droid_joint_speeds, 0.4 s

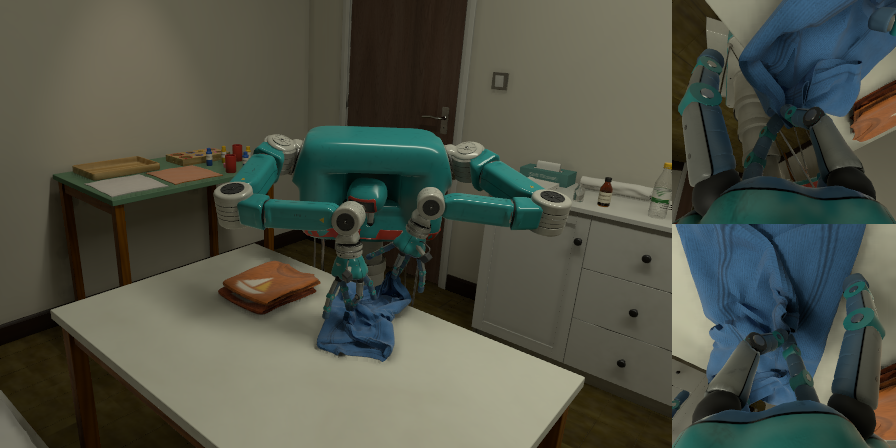R joints 76 31 -67 96 75 -89 -144, 457 -57 55, 7 6 -100, -75 -66 -9, 0, tips 0 -3 124, 75 0 122, 0 5 127, -75 0 122. L joints 70 45 -68 129 -99 74 69, 308 61 73, -6 -33 -94, 89 -44 9, 0, tips 0 4 123, 76 0 121, 0 -8 121, -85 0 118. Torso joints 372. Base. Camera 1594 -90 655, -94 -1 -33, -2 100 3

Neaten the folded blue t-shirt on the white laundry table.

[-0.11, 0.09, -0.02, 0.19, -0.13, 0.11, 0.08, 1.00, 0.000, 0.000, 0.000, 0.000, 0.000, 0.000, 0.000, 0.000, 0.000, 0.000, 0.000, 0.000, 0.00, 0.00, 0.00, 0.00, 0.00, 0.00, 0.00, 1.00, 0.000, 0.000, 0.000, 0.000, 0.000, 0.000, 0.000, 0.000, 0.000, 0.000, 0.000, 0.000, 0.000, 0.000, 0.000, 0.000]
